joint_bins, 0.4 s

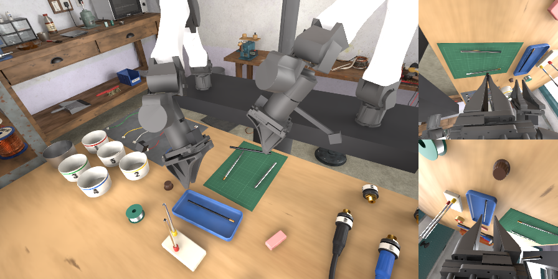R joints 27 40 83 31 66 -66, 511 -34 55, 19 55 -82, -96 -7 -27, 25. L joints 32 3 124 27 74 -48, 352 104 93, 23 -46 -86, 97 16 18, 5. Camera 763 247 474, -62 -48 -62, -55 83 -10

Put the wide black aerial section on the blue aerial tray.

121 67 199 121 125 123 148 109 181 74 129 117 100 0
